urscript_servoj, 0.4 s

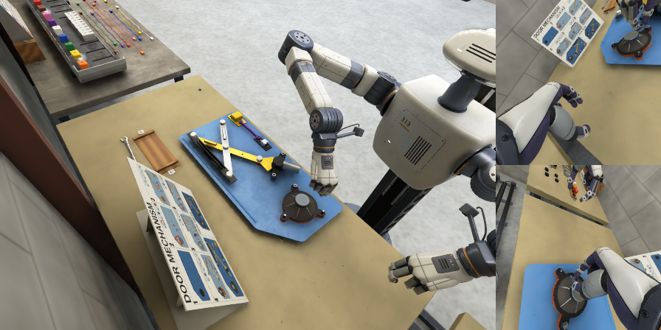R joints 112 38 -104 119 97 -46 13, 444 -11 130, 0 -1 -100, 37 93 -1, 1, tips 15 36 124, 16 58 125, 7 45 63, -11 43 56, -22 42 51. L joints 58 86 -37 131 90 -72 21, 421 299 162, 0 0 -100, -91 42 0, 47, tips 15 -16 124, 24 -78 125, 6 -78 125, -10 -41 66, -21 -39 60. Torso joints 617. Base. Camera 901 301 826, -32 -55 -77, -89 44 6
servoj([1.9518, 0.6581, -1.8129, 2.0719, 1.6894, -0.8030, 0.2301]) # right
rq_move(252) # right
set_thumb([0.015, 0.036, 0.124]) # right
set_index([0.016, 0.058, 0.125]) # right
set_middle([0.007, 0.045, 0.063]) # right
set_ring([-0.011, 0.043, 0.056]) # right
set_little([-0.022, 0.042, 0.051]) # right
servoj([1.0082, 1.5095, -0.6534, 2.2940, 1.5635, -1.2488, 0.3676]) # left
rq_move(131) # left
set_thumb([0.015, -0.016, 0.124]) # left
set_index([0.024, -0.078, 0.125]) # left
set_middle([0.006, -0.078, 0.125]) # left
set_ring([-0.010, -0.041, 0.066]) # left
set_little([-0.021, -0.039, 0.060]) # left
set_torso([0.617])
set_base([0.000, 0.000, 0.0000])

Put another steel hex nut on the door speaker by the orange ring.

servoj([1.9113, 0.5422, -1.8380, 2.0526, 1.5859, -0.7440, 0.3208]) # right
rq_move(255) # right
set_thumb([0.016, 0.047, 0.121]) # right
set_index([0.018, 0.047, 0.122]) # right
set_middle([0.007, 0.045, 0.062]) # right
set_ring([-0.010, 0.043, 0.056]) # right
servoj([1.0080, 1.5101, -0.6532, 2.2933, 1.5649, -1.2473, 0.3669]) # left
rq_move(132) # left
set_base([0.000, 0.000, -0.0002])
